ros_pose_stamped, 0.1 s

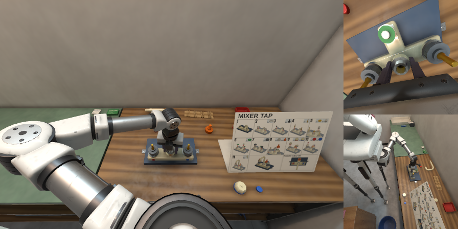R 572 86 875, 0 0 -100, 5 -100 0, 45. Base. Head 11 45. Camera 250 16 1446, 70 14 -70, 20 -98 0
pose: {position: {x: 0.5723, y: 0.0863, z: 0.8753}, orientation: {x: -1.000, y: -0.025, z: -0.001, w: 0.001}}
gripper: {position: 0.0454}
base: {forward: 0.0000, left: 0.0000, turn_left: 0.000}
head: {pan: 0.197, tilt: 0.779}

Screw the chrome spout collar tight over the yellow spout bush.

pose: {position: {x: 0.5711, y: 0.0862, z: 0.8753}, orientation: {x: -1.000, y: -0.010, z: -0.002, w: 0.001}}
gripper: {position: 0.0564}
base: {forward: -0.0001, left: 0.0000, turn_left: 0.000}
head: {pan: 0.200, tilt: 0.778}
